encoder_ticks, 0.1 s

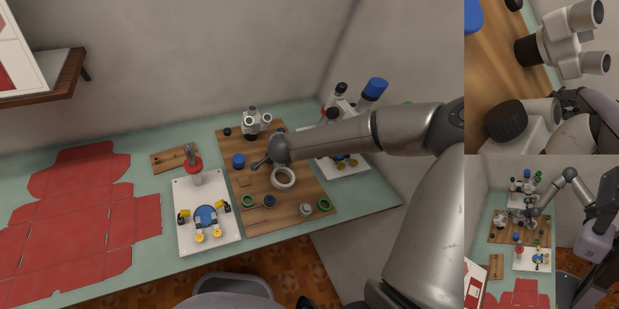R joints 124 25 33 113 -132 -51 90, 534 -120 57, 13 -34 -93, 98 19 7, 81, tips 15 -7 104, 19 95 100, 3 93 104, -11 88 103. Torso joints 726. Base. Camera 125 5 589, 59 5 -81, 8 -100 0
3460,2336,2421,3337,545,1465,3073,81,15,-7,104,19,95,100,3,93,104,-11,88,103,726,0,0,2048

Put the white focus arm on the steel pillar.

3466,2335,2423,3340,552,1464,3069,74,10,18,105,14,81,104,6,70,106,-9,84,103,726,0,0,2048
